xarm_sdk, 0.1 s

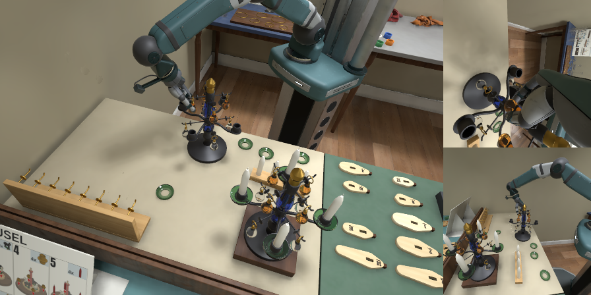R 571 36 207, -34 58 -74, -48 -78 -40, 12, tips 14 27 124, 15 64 125, 7 45 62. Base. Camera 916 653 785, -42 -53 -73, -83 55 8
arm.set_servo_cartesian([571.0, 36.2, 206.6, -151.8, 33.0, -15.0])
arm.set_gripper_position(110)
arm.move_thumb(13.7, 27.1, 124.2)
arm.move_index(15.1, 64.1, 124.9)
arm.move_middle(6.6, 45.0, 62.3)
base.move(0.0, 0.0, 0.0)

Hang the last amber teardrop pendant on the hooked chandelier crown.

arm.set_servo_cartesian([571.1, 36.3, 204.5, -151.8, 33.0, -15.0])
arm.set_gripper_position(0)
arm.move_thumb(14.7, 31.1, 123.7)
arm.move_index(15.6, 61.6, 124.4)
arm.move_middle(6.6, 45.1, 62.3)
